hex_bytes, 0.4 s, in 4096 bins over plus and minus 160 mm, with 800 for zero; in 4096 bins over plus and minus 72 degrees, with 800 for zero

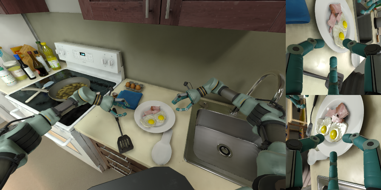R 207 500 497, -83 55 -9, 54 84 6, 43, tips 0 -30 146, 26 15 147, -26 15 147. L -108 498 459, 83 54 11, 54 -84 8, 44, tips 0 30 147, 25 -15 146, -26 -15 147. Base. Head -15 40. Camera 651, 0 65 76, 100 0 0

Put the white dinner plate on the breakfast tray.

8037F480E800800800B168008008008008008008008008008047F47F3800800800B058008008008008008008008008008037CF7E8800800
